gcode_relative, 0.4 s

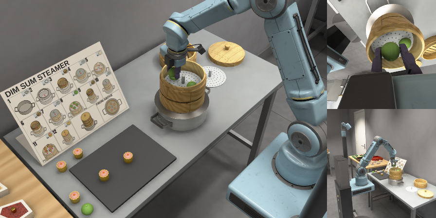R 555 52 248, 0 0 -100, 98 -19 0, 37. Base. Camera -119 817 1085, 49 -51 -70, -72 -70 1

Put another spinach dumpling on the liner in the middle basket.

G91 G1 X-1.5 Y-6.0 Z-3.0 A-0.1 B0.2 C0.6 S36.4
